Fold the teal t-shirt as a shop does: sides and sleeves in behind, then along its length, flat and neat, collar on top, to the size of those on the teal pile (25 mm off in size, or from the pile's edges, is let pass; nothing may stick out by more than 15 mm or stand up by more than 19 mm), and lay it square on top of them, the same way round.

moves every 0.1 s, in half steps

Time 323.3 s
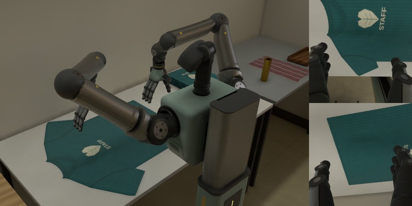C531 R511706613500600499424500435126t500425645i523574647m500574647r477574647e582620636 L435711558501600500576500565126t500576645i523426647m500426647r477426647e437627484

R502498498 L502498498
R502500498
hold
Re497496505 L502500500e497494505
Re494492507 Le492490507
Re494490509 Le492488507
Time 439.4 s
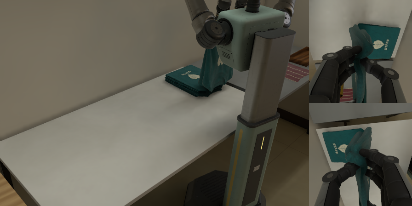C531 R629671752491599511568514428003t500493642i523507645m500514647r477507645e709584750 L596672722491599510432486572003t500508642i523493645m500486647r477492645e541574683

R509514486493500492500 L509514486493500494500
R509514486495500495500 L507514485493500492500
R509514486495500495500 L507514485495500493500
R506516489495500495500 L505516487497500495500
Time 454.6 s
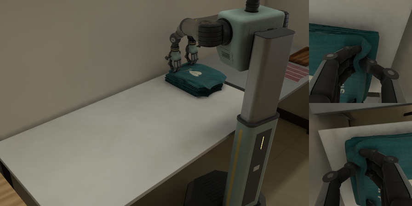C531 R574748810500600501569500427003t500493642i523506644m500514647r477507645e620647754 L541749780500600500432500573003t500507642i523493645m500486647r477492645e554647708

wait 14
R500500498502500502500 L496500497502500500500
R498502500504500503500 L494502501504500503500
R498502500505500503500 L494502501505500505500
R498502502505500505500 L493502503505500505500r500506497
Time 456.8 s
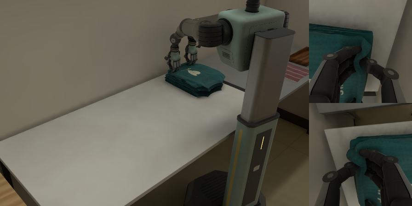C531 R572749812495600506569508428004t500493643i523506644m500514647r477507645e624646758 L538750782496600505432494573003t500508642i523493645m500486647r477492645e554648708

R498504502504500503500t500508496i500499499m500490496r500498499 L494506501505500503500t500493497i500502499m500509496r500503499
Rt500499500i500503501m500495498r500502501 L496506497504500503500t500501500i500497501m500505498r500499500
R500502500502500502500t500491502i500509502m500501499r500509502 L496504497t500510502i500491501m500498499r500492501
R500502500502500502500t500493502i500506502m500498499r500506501 L494504499504500503500t500507503i500494502m500501500r500495502
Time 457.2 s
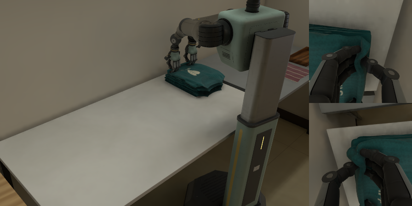C531 R571749813493599508569510428007t500490644i523509645m500515647r477509646e626645759 L538750783494600507432491573007t500510643i523491645m500486647r477490645e553647708

R500502500504500503500t500490501i500510502m500502499r500509501 L494504499504500503500t500510502i500491502m500497500r500491502
R498500500t500494501i500507502m500500499 L496502499i500493502m500499500
R498500500504500503500t500491501i500510502m500504500r500509501 L496502497504500503500t500509500i500489501m500496500r500490501
R498500500t500496500i500507501m500502500r500506501 L496502497t500501500i500493501m500500499r500494501
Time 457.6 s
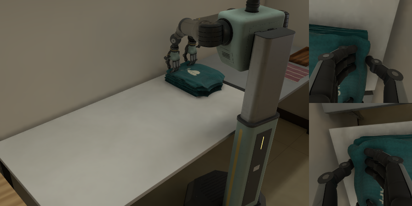C531 R571749813492599509568512428017t500481645i523516647m500516646r477516646e627645760 L537750784493599508432489573018t500519645i523485646m500482647r477485646e551646708

R500498500504500503500t500496500i500510501m500505501r500509501 L498502498504500503500t500502500i500490501m500497500r500491501
R498498500504500503500t500500499i500507500m500503500r500506500 L498502498504500503500m500498500r500492501
R500498500t500497500i500510500m500506500r500509500 L498502498504500503500t500505500i500489500m500494500r500489500
R500500500502500502500t500494500i500511499m500509500r500511500 L499502496502500502500t500507500i500487500m500491500r500487500
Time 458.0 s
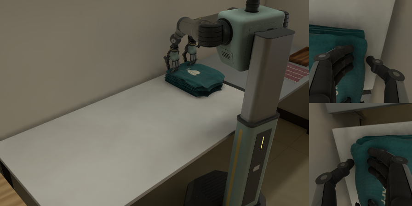C531 R570748814490599511568515428027t500478645i523524647m500522646r477524646e629644761 L535749785490599511432485572026t500522645i523477646m500478647r477477647e550646708

Ri500510499m500509500r500510500 Li500487500m500492500r500488500
Ri500508500m500507500 Lm500493500r500490500
R503500495m500505500
Ri500503501r500502500 Li500495501
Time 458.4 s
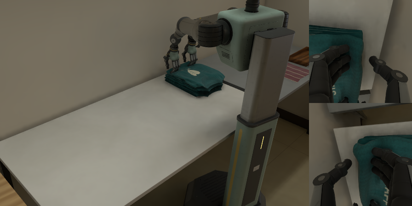C531 R569749815489599512568516429039t500472645i523531646m500529646r477531646e629644761 L535749786490599511432485572037t500527645i523469646m500472646r477470646e550645708

Ri500501501m500502501 Li500497501r500497501
Ri500500501m500501501r500499501 Li500498501m500498501r500498501
Ri500499501m500500501r500499501 Li500499502r500499502
Ri500499501m500499501r500498501 Li500499501m500499501r500500501
Ri500499501r500498501 Li500500501r500500501
Ri500499500m500499500r500497500 Li500500501m500499501r500500501
R503494496i500498500 L504498493502500500500i500500501m500499501r500500501
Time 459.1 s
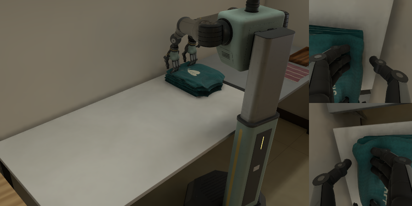C531 R570748815489599512568516428038t500472645i523529647m500528647r477529647e629644761 L535749785490599511432485572037t500528645i523471647m500472646r477471647e550645708

R505486495502500500500r500498500 L506490491i500500501m500499501r500501501
R505480495i500498500r500498500 L504484491e492496500
R503480495502500502500m500499500 L504480493502500502500i500501500e494498499
R502480500 L499478496504500503500m500501500r500501500
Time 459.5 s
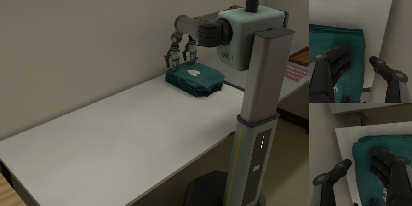C531 R570745815489598513568517429038t500472645i523527647m500527647r477527647e633641763 L535746785489599512432484572038t500528645i523471648m500472647r477472647e546642707

R499480504504500503500 L494478499504500503500i500502499m500502499r500502499
R497482505504500503500 L488480498504500503500
R498484508503500505500 L490484498504500503500
R498486508505500505500 L492488498505500503500e492506498
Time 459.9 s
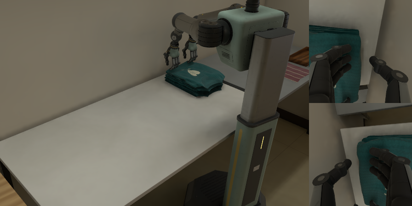C531 R569742817486598515567521429037t500472645i523527647m500527647r477526647e635638765 L534743786487598515433480572036t500528645i523473647m500473646r477474647e543639706

R500490508505500503500 L492490500505500505500e495510495
R501492506505500503500 L490494498505500505500
R501494506505500505500 L493494496505500503500
hold
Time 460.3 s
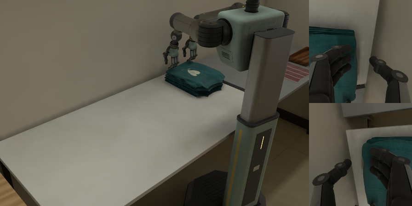C531 R569740819483597519567526430037t500472645i523527647m500526647r477526647e638637766 L532741786484597518434475571036t500528645i523473647m500473646r477474647e539639705

hold
R501498496
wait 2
L501498496
R501498494
R499498494
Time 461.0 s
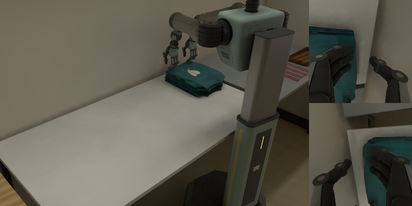C531 R569740819483597519567526430037t500472645i523527647m500526647r477526647e638637766 L532741786484597519434475571036t500528645i523473647m500473646r477474647e539639705

hold
hold
hold
R503492496498500500500 L499492494
R507486495496500501500 L500486490501500496500
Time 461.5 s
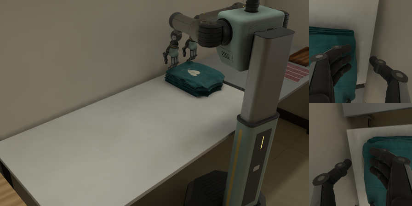C531 R569740819483597518567525430037t500472645i523527647m500526647r477526647e638637766 L532741786484597519434475571036t500528645i523473647m500473646r477474647e538638705

R509482496496500501500 L500482488501500494500
R509482494493500503500 L499480485501500494500
R510480492491498502500 L501480484502502492500
R514478493491498502500t500499500i500501500m500501500r500501500 L501480484502502492500t500502499i500499500m500499500r500498500
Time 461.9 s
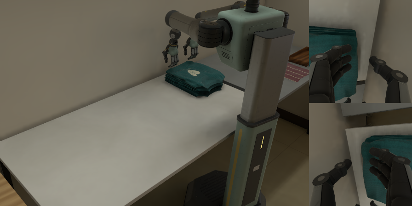C531 R570736819481597513567523429037t500472645i523527647m500526647r477526647e640635767 L532737784488597520433478571036t500528645i523473647m500473646r477474647e532635702

R518478492491500502500t500495500i500504500m500505500r500505500 L502478482502500490500t500505499i500496500m500495500r500495500
R522480490491500502500t500492500i500508500m500508500r500508500 L503478476502500490500t500508500i500492500m500492500r500492500
R523480488491498502500t500489500i500511500m500511500r500511500 L506478473502502490500t500511500i500489500m500489500r500489500
R524478491491498502500t500488500i500512500m500512500r500512500 L506478473502502490500t500512500i500488500m500488500r500488500
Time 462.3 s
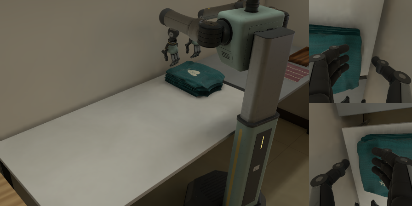C531 R574732817479598507567519428049t500466645i523533647m500533647r477533647e646632769 L533733780495598521432481571049t500534645i523467647m500467646r477467647e523631697

R527480487489498502500t500487500i500512500m500512500r500512500 L507478469502502490500t500513500i500488500m500488500r500488500
R531482486489500502500t500487500i500512500m500512500r500513500 L509480465500502490500t500513500i500488500m500488500r500488500
R534482485489500502500t500487500i500512500m500512500r500512500 L510480461500502488500t500513500i500488500m500488500r500488500
R536482485489498502500t500487500i500512500m500512500r500512500 L511482459502500488500t500513500i500488500m500488500r500488500
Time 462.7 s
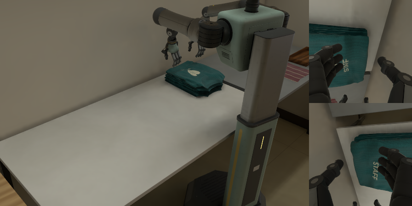C531 R581728815478597499567515427077t500452645i523547647m500547647r477547647e653629771 L535729773503597522432486572076t500548645i523453647m500453647r477453647e514628690

R541484482489498504500t500487500i500512500m500512500r500512500 L511484455502500488500t500514500i500488500m500488500r500488500
R543486480489498504500t500487499i500512499m500512499r500512499 L512484453502502488500t500513500i500488500m500488500r500488500
R545488481489500502500t500487499i500512499m500512499r500512499 L514486452502502490500t500514500i500488500m500488500r500488500
R545490481489500502500t500489500i500511500m500512500r500512499 L516486450500502490500t500513500i500489500m500490500r500488500
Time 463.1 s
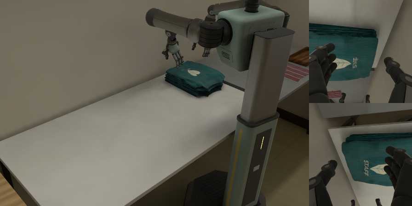C531 R590725811476597491567511427104t500439645i523561647m500561647r477561647e664628773 L538726764511596524431490572105t500562645i523439647m500439647r477439647e505628681

R547490479489498502500t500489501i500509501r500512500 L515488448500502488500t500511500i500492500m500489500r500489500
R549490480489498502500t500489500i500509500m500509500r500506501 L515490448502502488500t500509500i500491500m500494501e470496459
R547492479489498502500t500493500i500506500r500505500 L515492448502500490500m500494500r500495500e473496462
R548494477489500502500t500496499 L515492448502500490500t500504500m500497500e476504460
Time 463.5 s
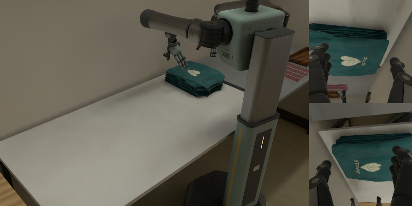C531 R600723807474595484568506427126t500426645i523573647m500573646r477572647e674626773 L541724753519595526431494572126t500574645i523427647m500428647r477427647e498627671

R548496477491500502500 L517496448500502490500i500499500
R547496481491498502500 L517494448500502492500
R543494482491498502500r500501500 L514492452502502492500
R541498480493500503500t500499500 L514498454502500492500
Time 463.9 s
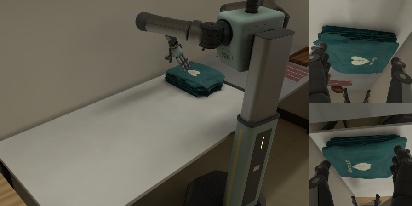C531 R609723804473594478568503427126t500425645i523574647m500574646r477573647e684627772 L545723743525593526431498573126t500576645i523426647m500426647r477426647e493628662

R537498481494500501500 L512498460501500494500
R531498486494498501500 L511498466501502496500
R518498492 L506498479
L502500492498500498500
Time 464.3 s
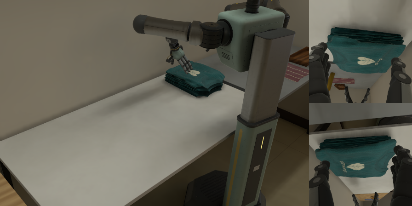C531 R617723801472592473569500428126t500424645i523574647m500574646r477574647e689627771 L547722735528592527432500573126t500576645i523426647m500426647r477426647e490629656

hold
R500500498 L500500498500500500500
hold
R499498496t500502500i500498500m500498500r500498500 L502498498t500498500i500502500m500502500r500502500
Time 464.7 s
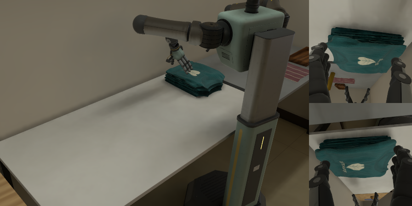C531 R617723801472592473569500428126t500424645i523574647m500574646r477574647e689627771 L547723735529592526432501573126t500576645i523426647m500426647r477426647e490629656

R490496488503500496500t500505500i500495500m500494500r500495500 L511498506498500502500t500494500i500505500m500505500r500505500
R482498480505500495500t500508500i500492500m500491500r500491500 L519498516495500505500t500491500i500508500m500508500r500508500
R475500474508500493500t500510500i500490500m500489500r500490500 L526500522494500509500t500490499i500510499m500510499r500510499
R471504472510502492500t500510500i500489500m500489500r500489500 L530504525492500511500t500491499i500510499m500511499r500510499
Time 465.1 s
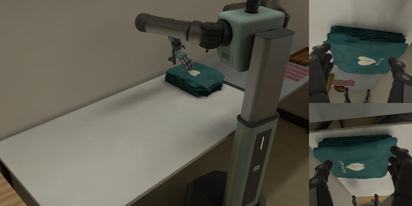C531 R613723797475594477569500428115t500432645i523566647m500565647r477565647e688627772 L551723739526594524432500573115t500568646i523434647m500434647r477434647e494629664

R470506469510500490500t500509500i500489500m500489500r500489500 L532506525490500510500t500492499i500510499m500511499r500510499
R470508467510500490500t500507500i500491500m500495500r500491500 L530508525490500510500t500493500i500504500m500505500r500505500
R472510470511500488500t500506499i500497499m500495500r500496499 L528512524492500511500t500494500i500505500m500505500r500505500
R473514472511500488500t500506499i500497499r500497499 L528516522491500512500t500495500i500501500m500502500r500501500
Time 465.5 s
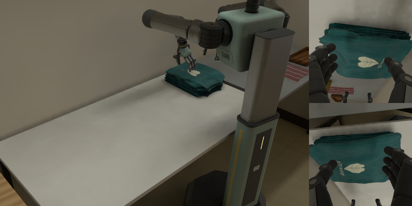C531 R607725791483597484569500427097t500441646i523555647m500556647r477555647e682627772 L558725745519597516432501573098t500559645i523443647m500444646r477443646e502628678

R477518475511500488500t500500501i500498500m500496500r500498500 L525520519489500512500t500500501i500505501m500505501r500504501
R478522477511500488500t500497500i500499500m500499500r500499500 L523524517489500512500t500503499i500501500m500502500r500502500
R482524480511500488500t500499500i500499500 L518526514489500512500t500500499i500503500r500503500e556500553
R485524483510500490500t500501499i500499500m500499500r500499500 L514528511489500512500t500497499i500499500r500499500e553506548
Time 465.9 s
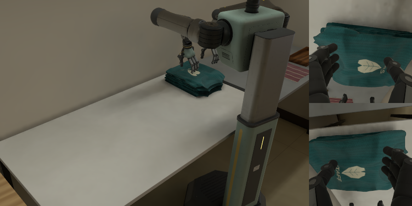C531 R603730787491599491569500427094t500441646i523553647m500553647r477553647e673628773 L562730749511599509432501573094t500559645i523446647m500447647r477446647e514628690

R490524488510500490500t500509500i500495500m500496500r500496500 L511528508492500511500t500491500i500504500m500504500r500504500e547510538
R492526488510500490500t500502499i500500501m500499500r500500501 L509528504492500509500t500498500i500501500m500500501r500501500e540518533
R494522491508500491500t500502500i500501500m500501500r500501500 L505524503494500509500t500498500i500501500m500501500r500501500e537514526
R497518495505500495500i500502500r500502500 L504520501494500507500m500498500r500499500
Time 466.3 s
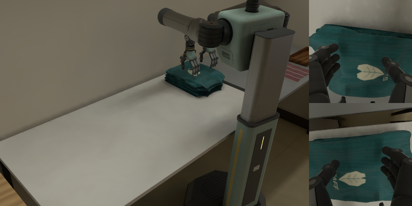C531 R600736785499600499569500427088t500445645i523552647m500551647r477552647e666630773 L564737751502600501432501573089t500555645i523448647m500448647r477448647e523631697

R499510496505500497500 L502510498
R498502498502500498500
hold
hold
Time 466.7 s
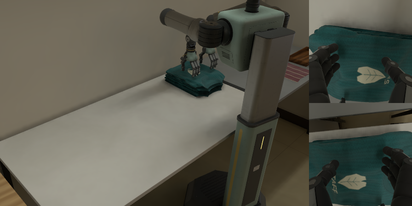C531 R600738785500600501569500427090t500445645i523553647m500553647r477553647e664630773 L564738751501600500432501573089t500554645i523447647m500447647r477447647e525632698

hold
hold
hold
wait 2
R500504498 L498504498
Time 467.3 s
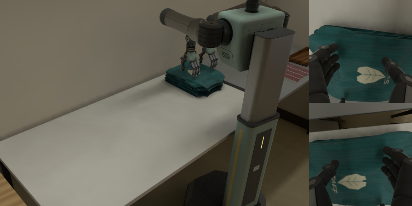C531 R600738785500600501569500427090t500445645i523553647m500553647r477553647e664630773 L564738751501600500432501573089t500554645i523447647m500447647r477447647e525632698

R500510498 L498512498
R498514498 L500516498
R498516498 L501516496
R500518498 L501520496
